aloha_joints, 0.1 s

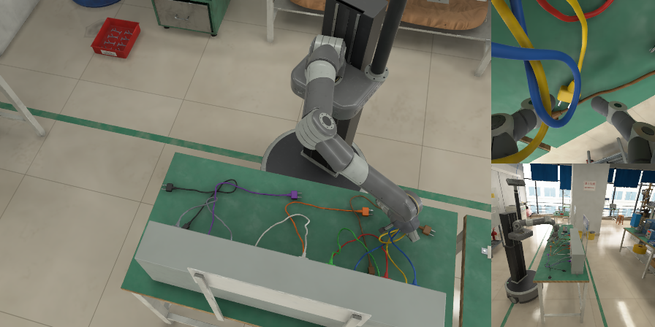R joints -24 76 57 90 -72 58 -165, 273 550 837, -26 10 -96, -43 -90 2, 47, tips 0 -36 176, 30 124 157, 0 35 178, -30 125 157. Torso joints 844. Base. Camera 1091 554 2471, -35 -35 -87, -64 77 -5
[-0.410, 1.330, 0.999, 1.575, -1.265, 1.011, -2.882, 0.31, 0.000, -0.036, 0.176, 0.030, 0.124, 0.157, 0.000, 0.035, 0.178, -0.030, 0.125, 0.157, 0.844, 0.000, 0.000, 0.000]

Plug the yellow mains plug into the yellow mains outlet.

[-0.383, 1.378, 1.013, 1.567, -1.247, 0.968, -2.886, 0.31, 0.000, -0.036, 0.176, 0.030, 0.124, 0.157, 0.000, 0.034, 0.178, -0.030, 0.125, 0.156, 0.844, 0.000, 0.000, 0.000]
